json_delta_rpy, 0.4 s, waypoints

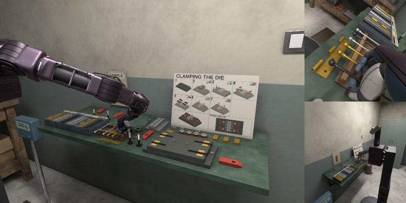R 411 -313 25, -19 2 -98, 8 100 0, 7, tips 15 25 91, 15 54 91, 5 36 63, -8 34 56, -17 33 50. Base. Camera -344 -832 469, 87 40 -29, 40 -92 -5

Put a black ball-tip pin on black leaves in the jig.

{"arm": {"position": {"x": -0.2, "y": -0.4, "z": -1.3}, "rotation": {"roll": -0.2, "pitch": 0.1, "yaw": 0.0}, "grip": 0.01, "thumb": {"thumb_x": 0.0, "thumb_y": 3.9, "thumb_z": 0.0}, "index": {"index_x": 0.9, "index_y": -5.8, "index_z": 0.2}, "middle": {"middle_x": 0.0, "middle_y": 0.0, "middle_z": 0.1}, "ring": {"ring_x": 0.0, "ring_y": 0.0, "ring_z": 0.2}, "little": {"little_x": 0.3, "little_y": 0.0, "little_z": 0.0}}, "base": {"forward": 0.0, "left": -0.2, "turn_left": 0.0}}
